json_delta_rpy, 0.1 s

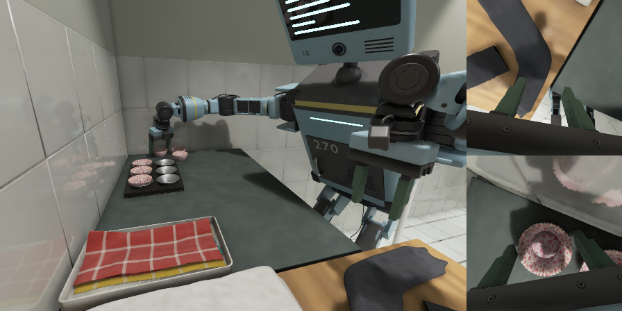R 497 -720 35, 8 -28 -96, -96 -28 0, 85. L 421 237 163, 0 0 -100, -10 -100 0, 55. Base. Camera 836 367 357, -57 -77 -30, -81 59 3

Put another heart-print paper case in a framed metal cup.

{"right": {"position": {"x": 0.0, "y": 0.0, "z": -2.8}}}
